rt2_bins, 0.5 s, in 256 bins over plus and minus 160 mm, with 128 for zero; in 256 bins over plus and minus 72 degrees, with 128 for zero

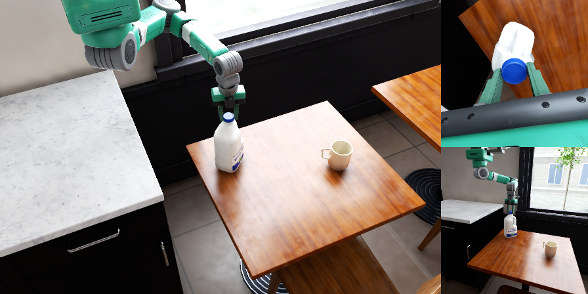R 334 -72 994, 0 0 -100, 96 -28 0, 41. Base. Camera -102 -1068 1969, 26 64 -72, 92 -40 -3

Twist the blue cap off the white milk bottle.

0 128 128 128 128 128 38 184 128 128 128
